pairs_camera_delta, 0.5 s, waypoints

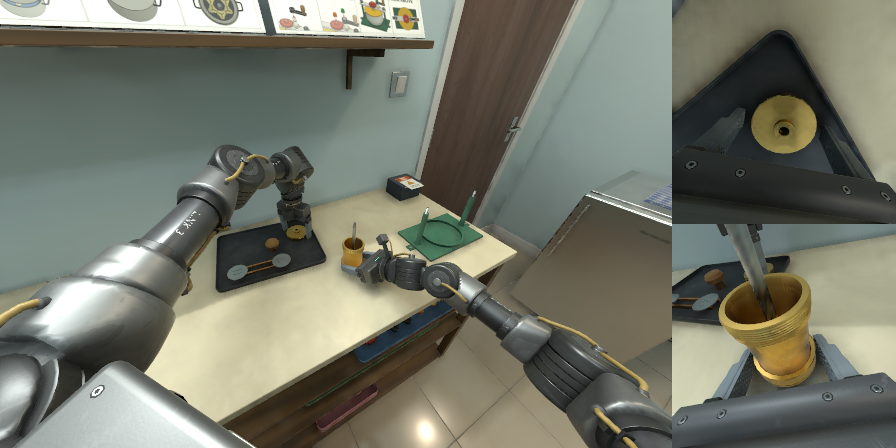R 57 120 725, -63 -2 77, 70 -43 57, 73. L -147 25 839, 0 79 61, 90 27 -35, 96. Base. Camera 553, 0 -79 -61

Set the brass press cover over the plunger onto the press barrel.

R: position x=+0 y=-1 z=+0 rotation rx=+0.2 ry=-0.5 rz=-0.4 grip=-11 | L: rotation rx=+0.8 ry=+0.2 rz=+0.3 grip=-29 | base forward=+0 left=+0 turn_left=+0.0
